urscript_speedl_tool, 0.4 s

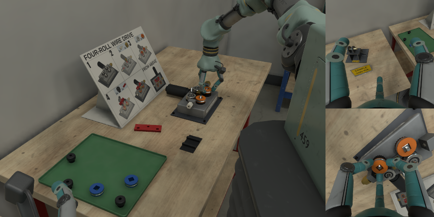R 184 547 1076, -1 100 0, -100 -1 9, 34, tips 0 -25 146, 21 12 146, -22 12 146. L -175 319 209, -67 47 58, 46 -35 82, 142, tips 0 82 147, 71 -41 147, -71 -41 147. Base. Camera 624, 0 51 86, 100 0 0

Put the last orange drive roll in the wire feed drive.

speedl(in_tool([0.002, -0.001, 0.020, 0.00, 0.00, 0.00]), a=5) # right
rq_move(221) # right
set_thumb([0.000, 0.000, 0.000]) # right
set_index([0.000, 0.000, 0.000]) # right
set_middle([0.000, 0.000, 0.000]) # right
speedl(in_tool([0.000, 0.000, 0.000, 0.00, 0.00, 0.00]), a=5) # left
rq_move(0) # left
set_thumb([0.000, 0.000, 0.000]) # left
set_index([0.000, 0.000, 0.000]) # left
set_middle([0.000, 0.000, 0.000]) # left
set_base([0.000, 0.000, 0.000])
